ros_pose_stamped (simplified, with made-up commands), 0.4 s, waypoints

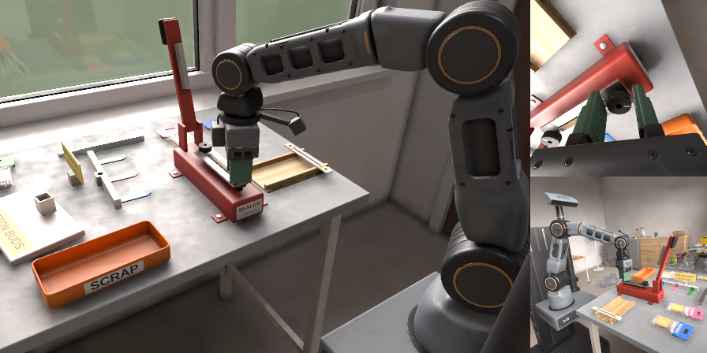R 438 196 86, -1 0 -100, -91 40 1, 34. Camera -149 563 504, 69 -50 -53, -56 -83 5
pose: {position: {x: 0.4381, y: 0.1962, z: 0.0865}, orientation: {x: 0.546, y: -0.838, z: -0.003, w: 0.005}}
gripper: {position: 0.0340}

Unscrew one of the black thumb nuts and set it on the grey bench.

pose: {position: {x: 0.4383, y: 0.1964, z: 0.0861}, orientation: {x: 0.351, y: -0.936, z: -0.001, w: 0.003}}
gripper: {position: 0.0012}
